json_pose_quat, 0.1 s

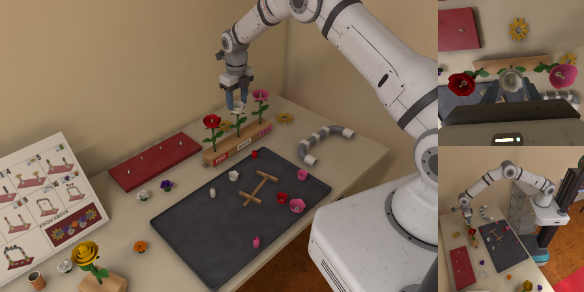R 733 113 908, 1 0 -100, 34 -94 0, 52. Base. Camera -202 500 1553, 73 -24 -63, -36 -93 -6
{"arm": {"position": [0.733, 0.113, 0.908], "rotation": [0.001, 0.985, 0.173, 0.004], "gripper": 0.052}, "base": [0.000, 0.000, 0.000]}

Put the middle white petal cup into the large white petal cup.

{"arm": {"gripper": 0.055}}
